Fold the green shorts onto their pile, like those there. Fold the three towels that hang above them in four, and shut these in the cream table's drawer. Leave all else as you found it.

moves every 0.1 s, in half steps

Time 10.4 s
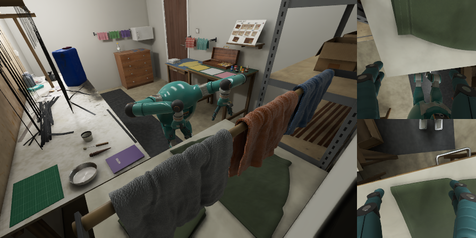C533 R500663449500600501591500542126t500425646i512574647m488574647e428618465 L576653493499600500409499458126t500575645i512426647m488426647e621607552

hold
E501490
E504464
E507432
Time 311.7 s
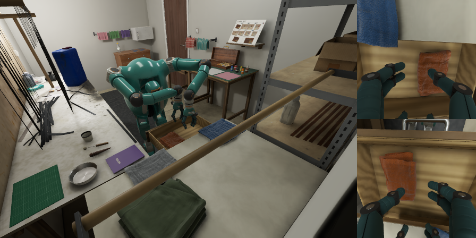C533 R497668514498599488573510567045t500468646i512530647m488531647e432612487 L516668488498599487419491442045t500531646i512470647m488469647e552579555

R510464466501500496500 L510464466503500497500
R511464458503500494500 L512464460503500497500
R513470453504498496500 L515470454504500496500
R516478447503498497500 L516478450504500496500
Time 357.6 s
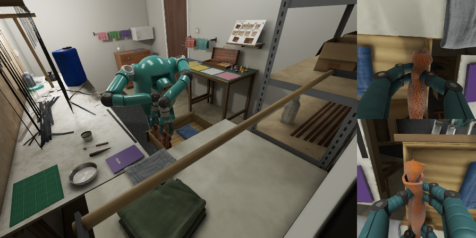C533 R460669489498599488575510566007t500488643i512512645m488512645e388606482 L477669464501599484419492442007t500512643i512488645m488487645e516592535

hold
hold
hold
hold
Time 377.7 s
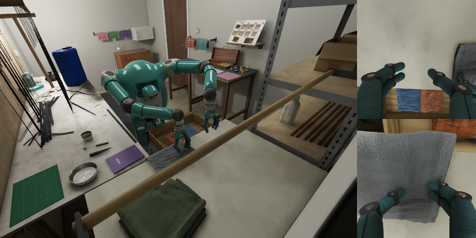C533 R506675438510599487573502568045t500468645i512530646m488532647e428609463 L549653455506600493419500441045t500531646i512469647m488469647e552577532

R539506528497500497500m500499500
R537506527496500499500
R537506527496500499500m500500499
R537506527496500499500
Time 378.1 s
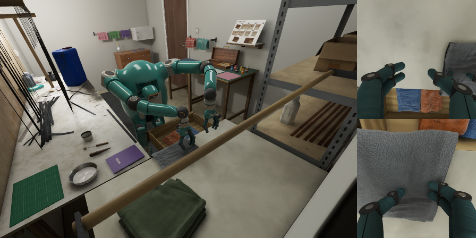C533 R514675444512598485573502568045t500468645i512530646m488530647e435608469 L549653455506600493419500441045t500531646i512469647m488469647e552577532

R536508526
R534508524496500499500
R533506523
R528506519i500508501
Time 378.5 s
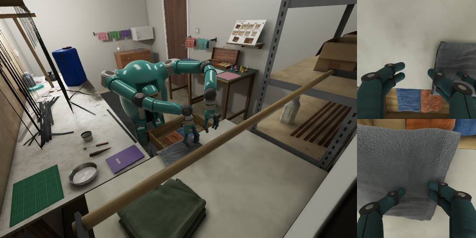C533 R521675449513598483574502568044t500468645i512530646m488531646e442606477 L549653455506600493419500441045t500531646i512469647m488469647e552577532

R525508517498500499500i500509502
R516508512
R509506508497500500500
R505506507
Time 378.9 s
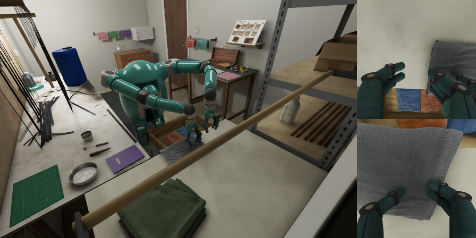C533 R525675451513598482574502568045t500468645i512530646m488531646e447605483 L549653455506600493419500441045t500531646i512469647m488469647e552577532

Ri500509502
hold
hold
R502506501
R502502501 L501500498
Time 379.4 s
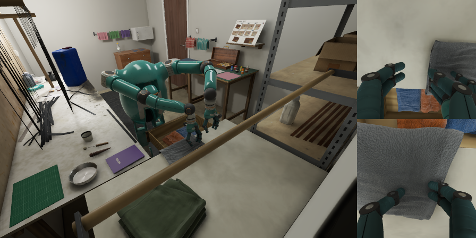C533 R525674451513597482573502568045t500468645i512531647m488531646e447605483 L549653455505600493419500441045t500531646i512469647m488469647e552577532

R500496503 L503500497
R497490503502500501500 L502502494
R493482502 L501502490
R490476502503500503500i500501500 L498502487498500499500
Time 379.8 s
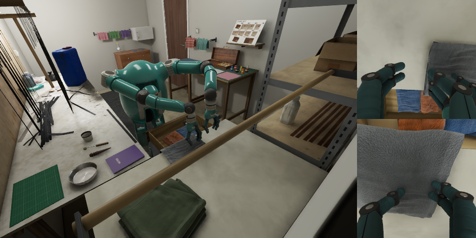C533 R525672451513598483573502568049t500468645i512538648m488531646e445604480 L550653454505600493419500441045t500531646i512469647m488469647e551578531

R487474502i500496499 L496504486
R485474503503500503500i500493498 L493506483
R473476501503502503500 L486508477498500499500
R462474501504502501500 L473508466
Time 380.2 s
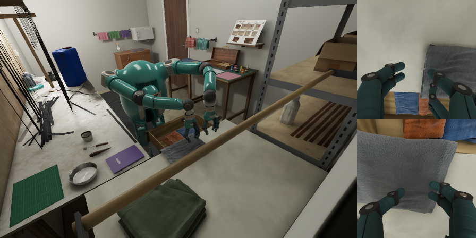C533 R521666452511598484574502568046t500468645i512533647m488531646e441603473 L548654450506599491419500442045t500531646i512469647m488469647e549579528

R446474498506504502500i500498500 L457510452498502499500
R435476496506504502500 L443510443
R435482496506504502500 L436512442498502499500
R443488496505502504500e449512464 L434512445
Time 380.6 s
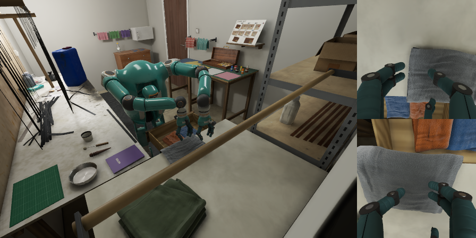C533 R508661451509599488575501566045t500468645i512531647m488531646e427604460 L537656439507599491418500442045t500531646i512469647m488469647e540582517

R456494496505502504500 L437512451498502499500
R464500496 L440512456498502499500
R471500496503502503500 L440512459
R477502496 L442512463498502499500
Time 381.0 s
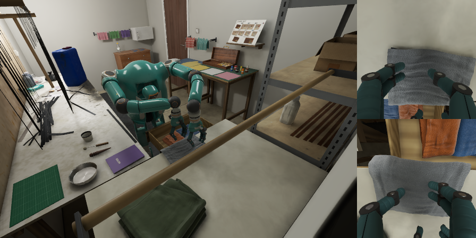C533 R499660450507599490576501565045t500468645i512531647m488531646e420606456 L524658429507599490418500443045t500531646i512469647m488469647e528585508

R483502496503502503500 L450510470
R489502498 L460508476498500499500
R494500498 L472506484498500499500
L484506491
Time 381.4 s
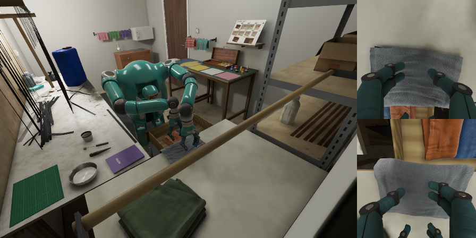C533 R497660450506599491577501564045t500468645i512531647m488531646e418606455 L514660424508599489417501444045t500531646i512469647m488469647e519588503

L493504496
hold
L500500500
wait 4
R500502503
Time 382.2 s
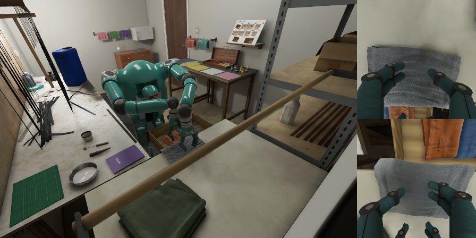C533 R497660450506599491577501564045t500468645i512531647m488531646e418606455 L513660423508599489417501444045t500531646i512469647m488469647e518588503

hold
hold
hold
R500504500501502498500 L501506498
R503510500 L501512498500502500500
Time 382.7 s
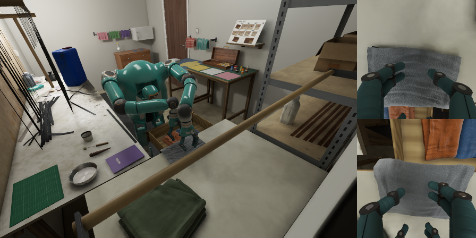C533 R497661450506599491577501564045t500468645i512531647m488531646e418606455 L514661423508599489417501444045t500531646i512469647m488469647e518588503

R504518501500504500500 L503520497500504500500
R506526502498506499500 L504526495500506500500
R507530504497508497500 L505532494502506501500
R506532505498508496500 L504532493503506500500
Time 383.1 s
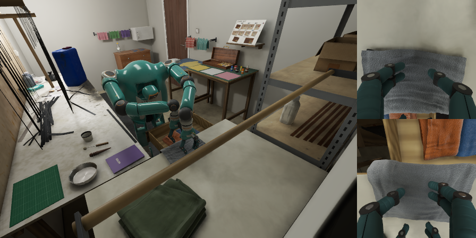C533 R498666450507599490580500560045t500468645i512531647m488531646e419609456 L514666422507599489415501447045t500531646i512469647m488469647e515592502

R503530503500508497500 L502532494503506500500
R503528500498508499500 L501528496
R503524500498506499500 L503526497500502500500
R502524501 L503524500
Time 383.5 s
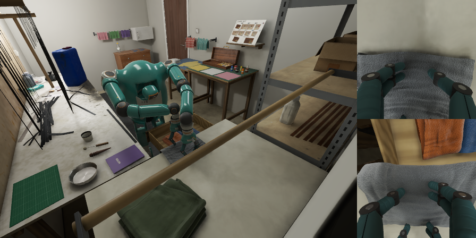C533 R499672451508599489583500556045t500468645i512531647m488531646e419612457 L515672421507599490414501450045t500531646i512469647m488469647e509598500

R500522500 L501522498
R500516497 L500516497
R500512500 L498512499
R500508500 L500508500t500501500
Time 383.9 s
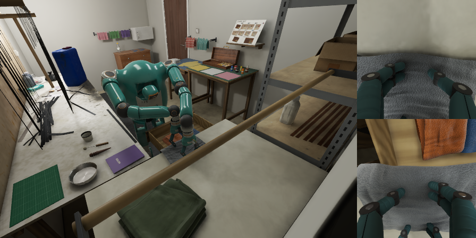C533 R499675451508599489583499556045t500469645i512531646m488531646e419614458 L515676421507599490414501450045t500531646i512469647m488469647e505601500

hold
Rt500499501
hold
Lt500501500
R498506499i500501501
R498508499m500500501
Rt500501500 L501506498t500500499i500501500m500501500
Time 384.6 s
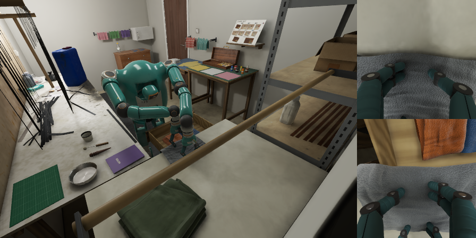C533 R499675451509599489583499556045t500468646i512530646m488531646e419614458 L515676421507599490414501450045t500531645i512469647m488469647e505601499

Rt500506499i500496500m500496500 Lt500495499i500504499m500504499
Rt500512497i500492499m500492498 Lt500490498i500508499m500508499
Rt500515496i500489498m500489497 Lt500485497i500511498m500511498
R498508499t500513496i500489498m500490497 L498504499t500485496i500512498m500513498
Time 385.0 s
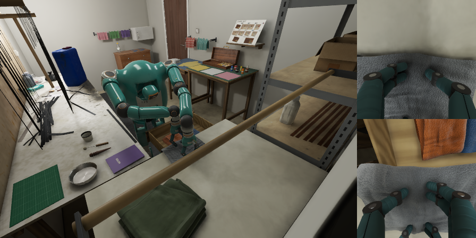C533 R499675451509599489583499556030t500478643i512525645m488524645e419614458 L515676421507599490414502450031t500523644i512476646m488475645e504601499

Rt500507499m500493499 Lt500488497i500510498m500511498
Rt500501501i500497501m500498501 Lt500495500i500505500m500506500
Rt500498502 Lt500500502m500502501
Rt500497502i500501502m500501501 Lt500502502i500499501m500500501
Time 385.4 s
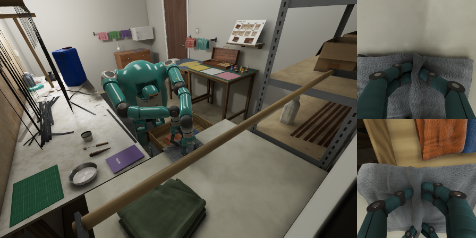C533 R499676451509599489583499556019t500483643i512519644m488519645e419614458 L515676421507599490414501450014t500514643i512484645m488483645e504601499

Rt500495502i500503502m500503501 Lt500506502i500496501m500497501
Rt500493502i500505502m500505501 Lt500509502i500493501m500494501
Rt500492502i500506502m500505502 Lt500510502i500492501m500493502
Rt500493501i500506502m500505501 Lt500509502i500493501m500493502
